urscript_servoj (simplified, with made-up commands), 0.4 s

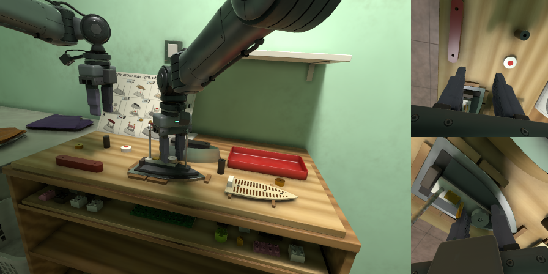R joints 1 1 -41 73 -6 -73 -4, 319 -3 71, -1 0 -100, 77 -63 -1, 35. L joints -14 -3 8 104 -55 -91 -42, 323 221 179, 0 0 -100, 100 2 0, 42. Torso joints 730. Base. Camera -204 -221 321, 92 22 -31, 25 -97 7
right: servoj([0.0230, 0.0101, -0.7229, 1.2675, -0.0964, -1.2812, -0.0709])
right: rq_move(160)
left: servoj([-0.2405, -0.0439, 0.1420, 1.8229, -0.9636, -1.5827, -0.7391])
left: rq_move(141)
set_torso([0.730])
set_base([0.000, 0.000, 0.0000])

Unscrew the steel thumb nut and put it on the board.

right: servoj([0.0588, 0.0431, -0.7606, 1.2639, -0.2500, -1.2673, -0.2194])
right: rq_move(255)
set_base([0.000, 0.000, -0.0001])
